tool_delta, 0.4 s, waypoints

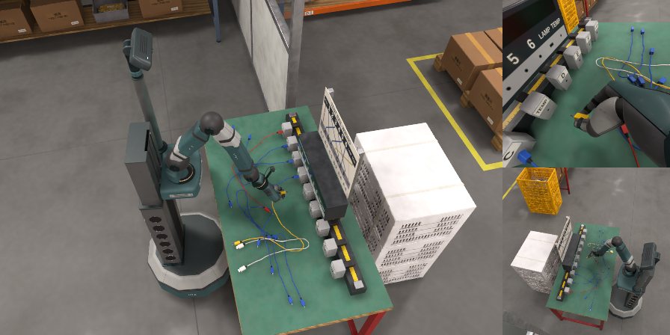R 121 1779 1184, 53 67 51, 29 43 -86, 1, tips 18 35 124, 16 57 126, 6 45 63. Base. Camera 1874, -2 80 60, 100 2 0

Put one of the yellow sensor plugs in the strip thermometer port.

R515520575505521509499t504531485i507468482m500500500 B500500500
